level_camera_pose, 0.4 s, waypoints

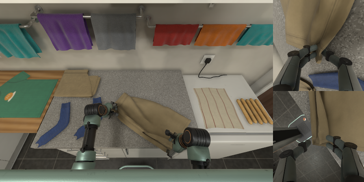R 181 698 142, -17 98 8, 52 2 85, 40, tips 0 -29 146, 12 28 147, -12 28 147. L -151 736 372, 22 86 45, -37 50 -78, 9, tips 0 15 144, 12 -10 145, -12 -11 146. Base. Head 0 54. Camera 909, 0 81 58, 100 0 0
R545675285483598508552502585040t500500500i500500500m500500500 L462684343522586545463550422009t500500500i500500500m500500500 B500500500 E500500

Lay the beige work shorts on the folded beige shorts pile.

R548665289486598510537496593040 L459683338517594531455535418027t500508501i500491501m500492501
